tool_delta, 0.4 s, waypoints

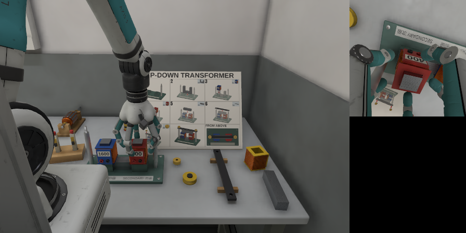R -107 382 598, -2 100 1, -80 -2 60, 79, tips 0 -47 146, 45 -14 147, 28 38 146, -28 38 147, -45 -14 147. Base. Camera 486, 0 43 90, 100 -1 0

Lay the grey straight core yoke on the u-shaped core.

R495488404496485500501t500500500i501500500m500501500r500500500l499500500 B500500500
